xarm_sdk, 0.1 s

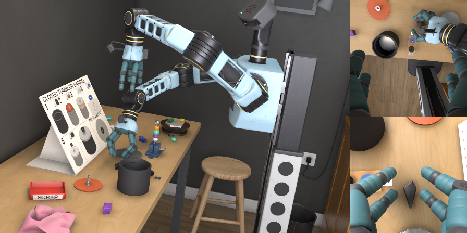R 508 175 63, 7 52 -85, 99 -14 0, 32, tips 19 -24 131, 19 24 131, -19 24 131, -19 -24 131. L 481 216 344, 0 0 -100, 0 -100 0, 112, tips 19 66 131, 19 -66 131, -19 -66 131, -19 66 131. Base. Camera 181 1751 719, 8 -95 -29, -99 -12 12
right.set_servo_cartesian([508.1, 175.0, 63.3, -179.7, -31.9, 81.8])
right.set_gripper_position(240)
right.move_thumb(18.6, -23.8, 130.9)
right.move_index(18.6, 24.0, 131.1)
right.move_middle(-18.6, 23.7, 131.0)
right.move_ring(-18.6, -23.8, 131.1)
left.set_servo_cartesian([481.2, 215.6, 344.3, 179.9, 0.1, 0.0])
left.set_gripper_position(850)
left.move_thumb(18.6, 66.1, 131.0)
left.move_index(18.6, -66.1, 131.0)
left.move_middle(-18.6, -66.1, 131.0)
left.move_ring(-18.6, 66.1, 131.0)
base.move(0.0, 0.0, 0.0)

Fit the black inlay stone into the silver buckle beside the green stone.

right.set_servo_cartesian([508.0, 176.4, 56.4, -179.9, -32.2, 83.0])
right.set_gripper_position(242)
right.move_thumb(18.6, -23.2, 131.0)
right.move_index(18.6, 23.5, 131.0)
right.move_middle(-18.6, 24.3, 131.0)
right.move_ring(-18.6, -24.4, 131.0)
left.set_servo_cartesian([481.2, 215.4, 344.3, 180.0, 0.1, 0.0])
